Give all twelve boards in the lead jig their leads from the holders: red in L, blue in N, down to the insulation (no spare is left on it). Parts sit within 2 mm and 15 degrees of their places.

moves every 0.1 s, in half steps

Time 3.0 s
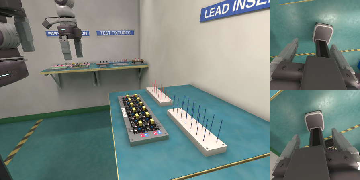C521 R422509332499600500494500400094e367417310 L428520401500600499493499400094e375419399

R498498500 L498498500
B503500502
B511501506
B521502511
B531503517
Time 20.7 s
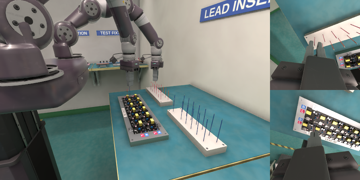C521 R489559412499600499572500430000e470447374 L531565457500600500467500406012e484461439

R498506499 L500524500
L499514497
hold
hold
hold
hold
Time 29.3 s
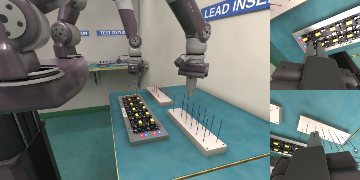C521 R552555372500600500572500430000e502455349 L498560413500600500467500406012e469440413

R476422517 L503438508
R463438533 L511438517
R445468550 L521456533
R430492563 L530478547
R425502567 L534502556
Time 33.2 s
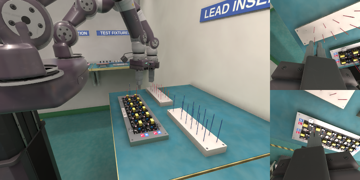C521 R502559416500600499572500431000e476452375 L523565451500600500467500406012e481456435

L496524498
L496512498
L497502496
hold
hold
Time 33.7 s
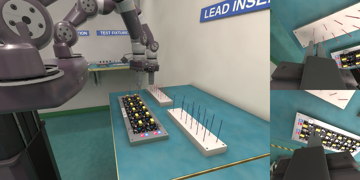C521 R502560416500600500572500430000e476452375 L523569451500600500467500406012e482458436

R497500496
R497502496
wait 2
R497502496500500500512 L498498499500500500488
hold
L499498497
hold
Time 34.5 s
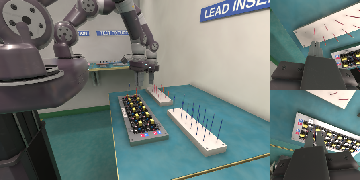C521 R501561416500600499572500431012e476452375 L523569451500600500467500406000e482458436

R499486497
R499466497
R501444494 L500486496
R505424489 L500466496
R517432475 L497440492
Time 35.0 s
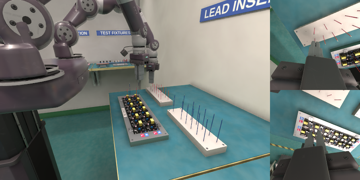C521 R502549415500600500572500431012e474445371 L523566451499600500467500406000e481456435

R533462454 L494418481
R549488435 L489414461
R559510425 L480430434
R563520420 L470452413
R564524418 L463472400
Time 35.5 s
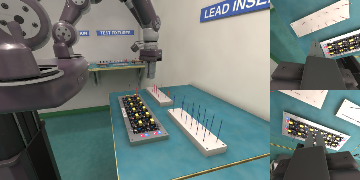C521 R516547399499600500572500431012e481442362 L519547438500600500467500406000e472441426

R562522419 L457484399
R564522418 L447488401
R563524420 L440490406
R562524419 L433490412
R559522425e523512478 L427498415e469474459
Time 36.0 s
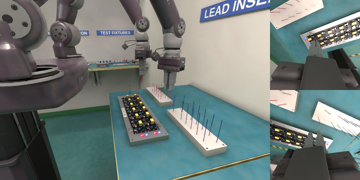C521 R534553377499600500572501430012e493447351 L505544412500600501467501406000e462432412

R551518436 L425512423
R541514451 L431536438
R527510464 L447564455
R515504480 L467572472
R505502494 L483564489
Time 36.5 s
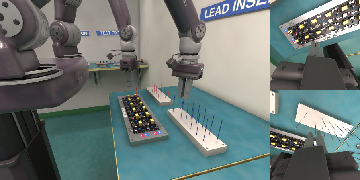C521 R544557365499600500572501431012e499450345 L490556398500600501467501405000e463435403

L492546498
L496530500
L496516500
hold
hold
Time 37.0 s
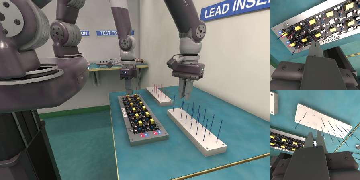C521 R544557365500600500572500431012e499450345 L490564397499600500467500406000e468441402

hold
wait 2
R496498503 L497500501
hold
hold
L499498502
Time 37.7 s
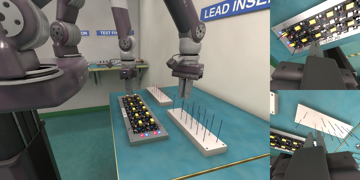C521 R544557366500600500572500431012e499450346 L490564398499600500467500406000e468441402

hold
R498502499 L498500499
R498512499 L500504500
R496524498 L503506499
R496528498 L500506500
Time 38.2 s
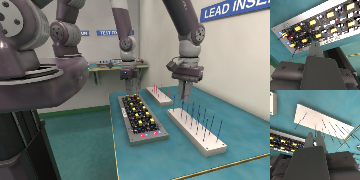C521 R544560365500600500572500430012e500452346 L490564398499600500467500406000e469441402

R498524499 L498508499
R500514500
hold
hold
hold
L498504499
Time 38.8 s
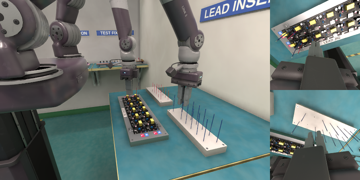C521 R544564365500600500572500430012e501455346 L490564398499600501467500406000e469441402

L498498499
L498496499
hold
hold
hold
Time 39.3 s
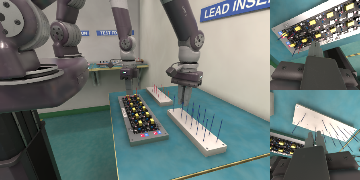C521 R544564365500600500572500430012e501455346 L490564398499600500467500406000e469441402

L496504500
L494508499
L496508498
L498506499
hold
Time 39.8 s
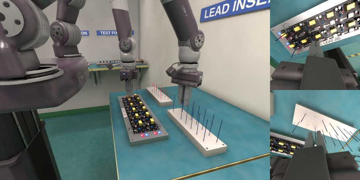C521 R544564365500600500572500430012e501455346 L490565397500600501467500406000e469442402

hold
R497498501500500500488 L497500501500500500512
hold
hold
hold
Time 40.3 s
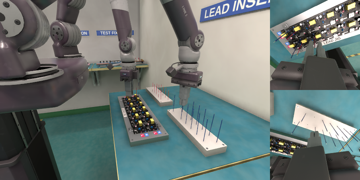C521 R544564365500600500572500431000e501455346 L490565398499600501467500405012e469442402

R498486499 L498488499
R498466499 L498472499
R495442502 L499450502
R487422507 L500430504
R470422518 L511426514
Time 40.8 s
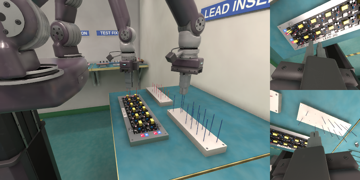C521 R542550366500600500572500430000e497447345 L490553398500600500467500406012e463435403

R449442534 L524434532
R431468548 L541458552
R419486557 L553490568
R413494561 L561512574
R413496561 L559522573
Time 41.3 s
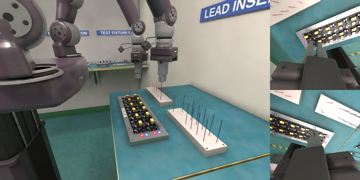C521 R522543380500600499572499430000e484438350 L504548414499600499467499406012e464433412

R406496560 L557528572
R406496560 L556528571
R407498558 L556528574
R412500558 L556528574
R427518550 L557528572
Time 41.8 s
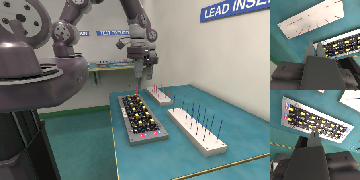C521 R499543396501600499572499430000e471434358 L519556433499600499467499406012e476444424

R447548533 L558528570
R468562519 L552526565
R485556508 L544522554
R494544499 L534516540
R497530496 L522510527
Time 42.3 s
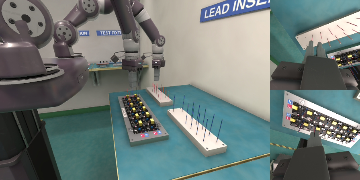C521 R493557400500600499572500430000e471442367 L532562448499600499467499406012e483457433

R497516496 L511504514
hold
hold
hold
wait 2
R500498496 L502498496
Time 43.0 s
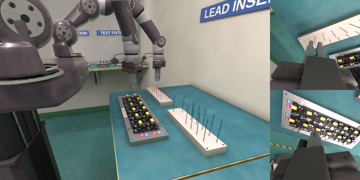C521 R493559400500600499572500431000e472443367 L533562450500600500467500406012e484458434

hold
hold
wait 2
R497500496
hold
hold
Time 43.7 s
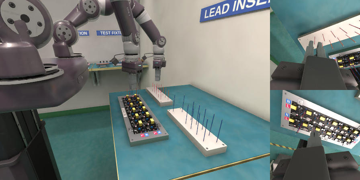C521 R493559399500600500572500431000e472443367 L533562450500600500467500406012e484459434

hold
hold
R498496499
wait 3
R499506497 L496512498
R500512500 L496526498
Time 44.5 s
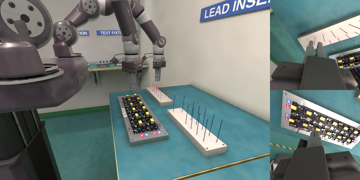C521 R493559400500600499572500431000e472443367 L533563450500600500467500406012e485459434

R500508500 L499528497
R499502497 L499524497
hold
L498502499
hold
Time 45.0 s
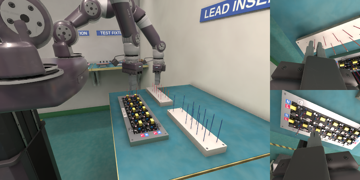C521 R493560400500600499572500431000e472444368 L533569450500600500467500406012e486463434

hold
R499502497500500500512 L499498497500498500488
hold
hold
hold
R496494498 L499494497
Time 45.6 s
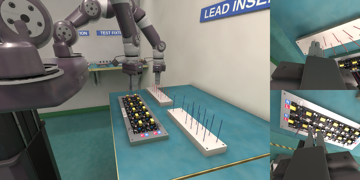C521 R493560400500600499572500430012e472445368 L533569450499600500468500405000e486463434

R496478498 L499476497
R499460497 L497452496
R501436494 L495426493
R505422489 L491412486
R526428480 L479420467
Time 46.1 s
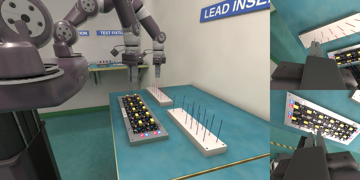C521 R494548399500600500572500430012e469437362 L532555449500600500468500405000e481453432

R549446467500500500500 L466442444
R568476456 L455468425
R579504451 L446486412
R583520448 L443494406
R583526448 L439496404
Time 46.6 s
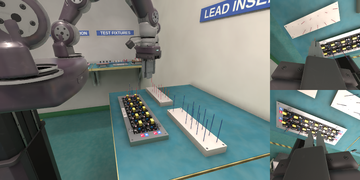C521 R512543388499600500572501430012e477436355 L520546429500600500468500405000e472440421

R582528450 L438496405
R580526449 L439496408
R581526447 L442500412
R580528449 L447512419
R579528451 L461542440
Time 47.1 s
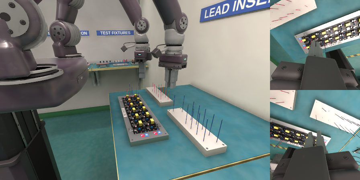C521 R535551375499600500572501430012e492445350 L505547405500600501468501405000e464434408

R579526451 L474570462
R569524457 L485570481
R555520467 L495554493498502499500
R539512477 L496536498
R522508484499500497500 L493522501
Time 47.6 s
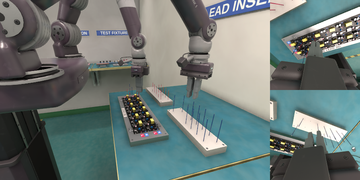C521 R552557365499600500572501430012e503455345 L502563400499600500467500406000e472443404

R509502491 L494510499
hold
hold
L499498502
hold
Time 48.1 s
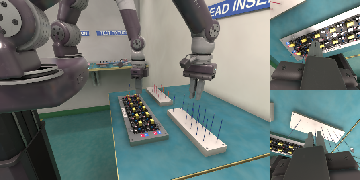C521 R554557364500600500572500430012e503456344 L502564400500600500467500406000e473444404

hold
R497498501 L497498501
R496498503
L497498501
hold
hold
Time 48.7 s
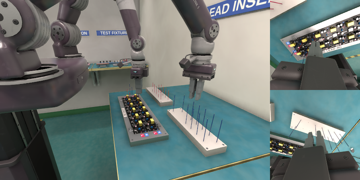C521 R554557365500600500572500430012e503456345 L502564400500600500467500406000e473444404

R496512498 L500506500
R497526496 L500510500
R499528497 L499508502
R498524499 L497502501
R497514501
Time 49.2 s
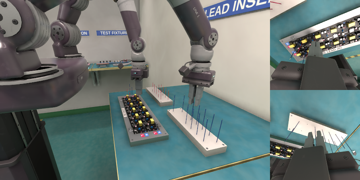C521 R554563364499600500572500430012e505459345 L502565400500600500467500405000e474445405

hold
hold
hold
R497498501500500500488 L497502501500500500512
hold
R498498499 L498500499
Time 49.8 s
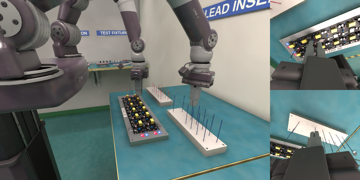C521 R553564364500600500572500430000e505460345 L502566400500600500467500405012e474445405

hold
R498486499 L498486499
R497466501 L497468501
R492444503 L499448502
R484426510 L500426504
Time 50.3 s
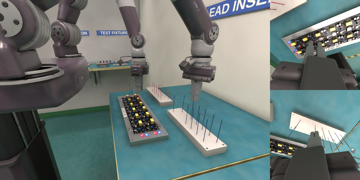C521 R553557364500600500572500430000e503455344 L502559400500600500467500406012e470440405

R468430524 L508426520
R447450542 L519442541
R431474557 L531474563
R422488565 L540504579
R416492567 L545526584
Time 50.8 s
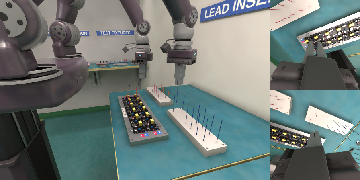C521 R538546376500600500572500431000e492444349 L509548413500600499467499406012e467436413

R416492567 L543536583
R413490565 L541538582
R413490565 L539538581
R415492564 L539536574
R419496562 L533530562
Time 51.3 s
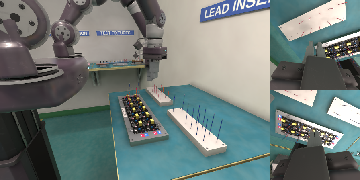C521 R516543394501600499572499430000e479439358 L521558435499600499467499406012e478448426

R431516552 L525522549
R450546537 L517516533
R469560520 L510510516
R487556507 L504502505503498499500
R496542500
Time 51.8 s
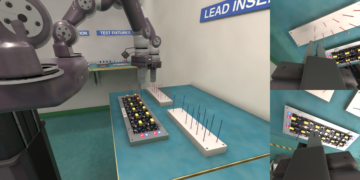C521 R504554403500600499572499430000e476445367 L525562443499600500468499405012e481453431

R497528496
R497516496
hold
hold
hold
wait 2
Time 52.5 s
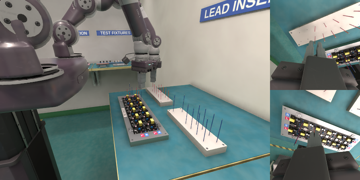C521 R504558403500600500572500430000e477447368 L525562443500600500468500405012e481453431

R500498496 L498498495
hold
hold
hold
R500506496 L498512499
R502510496 L498526499
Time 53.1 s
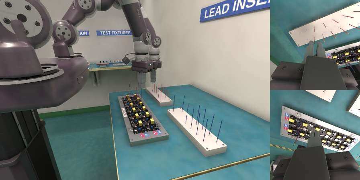C521 R505559402500600500572500430000e478447368 L525563443500600500468500405012e481454430

R499508497 L496528498
R498510499 L499524497
L501514498
hold
hold
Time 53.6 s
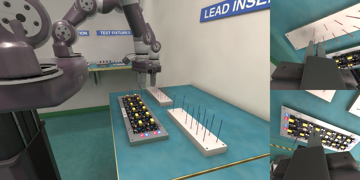C521 R505559402499600499572500430000e478448368 L525569443500600500468500405012e483458431

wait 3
L500498500
hold
L500498500
hold
hold
R497504496
R497498496
R498496499
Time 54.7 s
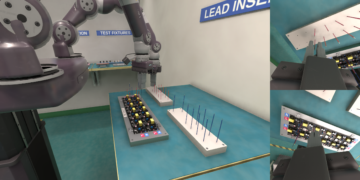C521 R505559402500600499572500430000e478447368 L525569443500600500468500405012e483458431

R498496499
hold
hold
R495502497
R495506497
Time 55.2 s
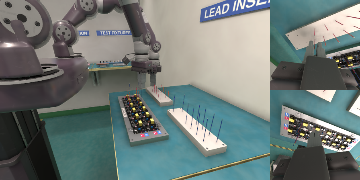C521 R504559402500600500572500430000e477447368 L525569443500600500468500405012e483458431

R498506499
R501508498
hold
hold
R499504497
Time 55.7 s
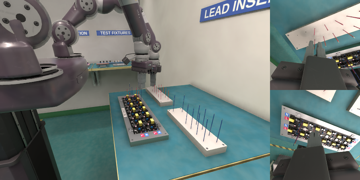C521 R504559403499600499572500431000e478448368 L525569443500600500468500405012e483458431

R499498497
R499496497
hold
hold
R497498496
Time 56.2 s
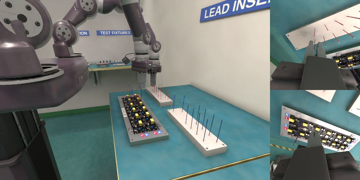C521 R505559402500600500572500430000e477447368 L525569443500600500468500405012e483458431

hold
R500504500
R498510504
R497508501
R499510497
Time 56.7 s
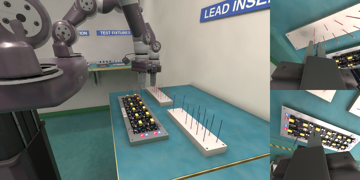C521 R504559403500600499572499431000e478448368 L525569443500600500468500405012e483458431

hold
hold
R499504497
R497498496
R497496496
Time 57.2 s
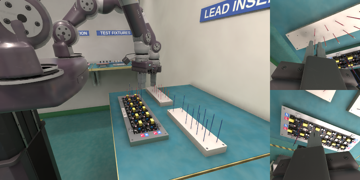C521 R505559402500600499572500430000e478448368 L525569443500600500468500405012e483458431

hold
hold
hold
R500502500
R501506503
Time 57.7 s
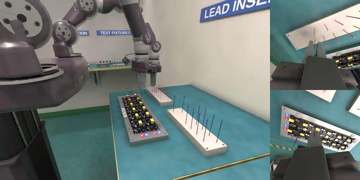C521 R505559403500600499572500430000e478447368 L525569443500600500468500405012e483458431

R500506500
R497506496
hold
hold
R497500496500500500512 L499498497500500500488
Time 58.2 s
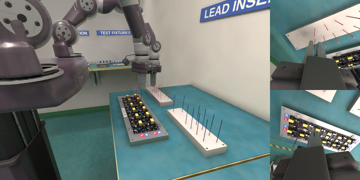C521 R505560403500600500572500430000e478448368 L525569443500600500468500405012e483458431

hold
hold
L496498498
R498496499 L496494498
R498480499 L498480499
